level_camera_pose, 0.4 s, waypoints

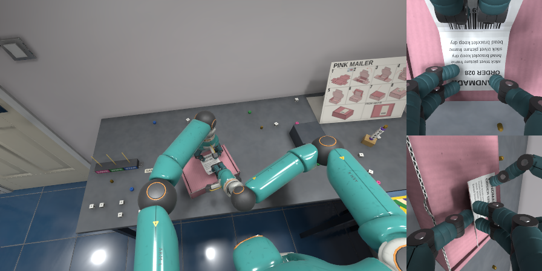R 17 745 332, -30 67 68, -19 -74 64, 0, tips 0 -9 145, 12 6 146, -12 8 146. L -13 760 406, 3 100 -5, -94 1 -34, 35, tips 0 27 146, 12 -25 147, -12 -25 147. Base. Camera 848, -4 83 56, 100 5 0
R504686333470567568481426564000t500500500i500500500m500500500 L497690352503600495406501466035t500500500i500500500m500500500 B500500500

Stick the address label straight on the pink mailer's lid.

Rt500501499i500499500m500499500 L498691348503600492407500463039t500501500m500495502
